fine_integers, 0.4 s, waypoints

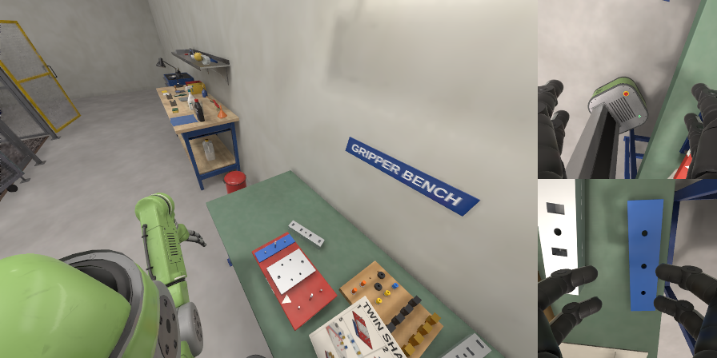R 313 -613 92, 0 1 -100, -65 -76 -1, 54, tips 18 -35 135, 18 35 136, -18 35 135, -18 -35 135. L 325 442 245, 0 0 -100, 87 -50 0, 126, tips 18 74 147, 18 -74 147, -18 -74 147, -18 74 147. Base. Camera 112 27 887, 72 25 -64, 33 -94 0
31307,-61328,9206,-29353,10845,118,5405,1837,-3529,13509,1842,3475,13555,-1842,3520,13520,-1842,-3524,13510,32515,44216,24511,-27175,-15747,-47,12610,1843,7400,14658,1842,-7405,14655,-1842,-7405,14655,-1842,7407,14654,0,0,0

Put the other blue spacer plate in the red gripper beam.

29926,-64624,4583,-29452,10898,27,5426,1836,-3480,13539,1842,3416,13533,-1842,3457,13514,-1842,-3546,13513,32540,44129,24539,-27154,-15736,-52,12610,1842,7401,14657,1842,-7407,14654,-1842,-7407,14654,-1842,7408,14653,11,11,1
